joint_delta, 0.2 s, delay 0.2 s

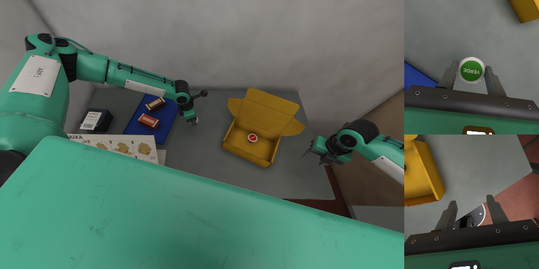R joints 38 64 -59 116 64 -83 61, 464 -345 198, 1 1 -100, -24 -97 -1, 55. L joints 80 41 -117 99 74 -47 5, 560 189 137, 11 -16 -98, -87 -50 -1, 49. Torso joints 843. Base. Camera 119 18 817, 47 13 -87, 27 -96 0

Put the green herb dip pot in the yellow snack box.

R500500500500500500500500 L463350556482390393973498 B500500500
